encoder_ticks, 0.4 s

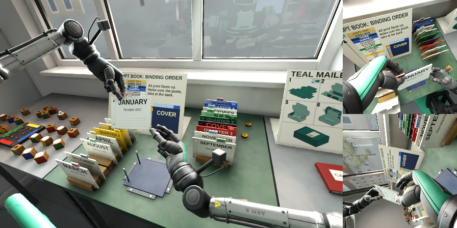R joints 83 2 -107 94 -38 -47 -113, 451 291 955, 12 88 45, 84 15 -53, 20, tips 15 29 124, 24 64 125, 6 65 125, -10 40 66, -21 39 60. L joints 141 78 -118 77 115 -90 25, 481 440 1032, -36 -53 -76, -85 -14 50, 0, tips 15 -40 123, 24 -54 125, 6 -53 125, -10 -42 56, -22 -42 51. Torso joints 190. Base. Head 30 24. Camera 166 46 1255, 70 46 -55, 49 -87 -10
2997,2075,836,3119,1616,1513,767,20,15,29,124,24,64,125,6,65,125,-10,40,66,-21,39,60,3658,2936,710,2927,3362,1019,2337,0,15,-40,123,24,-54,125,6,-53,125,-10,-42,56,-22,-42,51,190,0,0,2048,2388,2320

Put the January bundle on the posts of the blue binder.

2934,2004,892,3039,1618,1515,749,12,15,37,123,24,61,125,6,61,124,-10,40,64,-21,39,58,3656,2935,709,2928,3362,1021,2338,0,17,-59,115,21,-42,120,5,-43,120,-10,-42,56,-21,-41,52,191,0,0,2048,2388,2320
